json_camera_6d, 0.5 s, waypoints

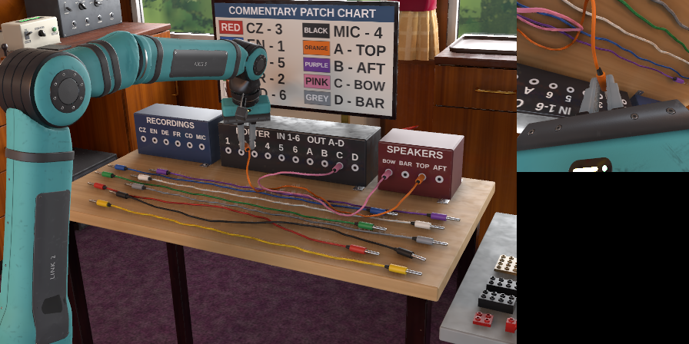R -28 -69 1641, 2 82 57, -99 9 -10, 13. Camera 648, -5 -93 -36
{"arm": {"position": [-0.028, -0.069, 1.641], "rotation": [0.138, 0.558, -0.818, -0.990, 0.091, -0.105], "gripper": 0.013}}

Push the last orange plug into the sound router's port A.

{"arm": {"position": [0.082, -0.029, 1.619], "rotation": [-0.281, 0.563, -0.777, -0.952, -0.061, 0.300], "gripper": 0.000}}
